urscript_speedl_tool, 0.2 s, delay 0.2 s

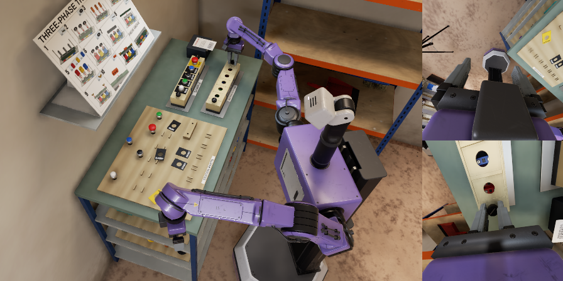R 147 1308 1468, 2 99 -11, -93 6 37, 24. L -76 1077 443, 0 100 0, -18 0 98, 94. Base. Camera 1397, 2 81 59, 100 -3 0

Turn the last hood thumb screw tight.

speedl(in_tool([0.002, 0.000, 0.001, -0.06, 0.03, 0.66]), a=5) # right
rq_move(213) # right
speedl(in_tool([0.000, 0.000, 0.000, 0.00, 0.00, 0.00]), a=5) # left
rq_move(0) # left
set_base([0.000, 0.000, 0.00])
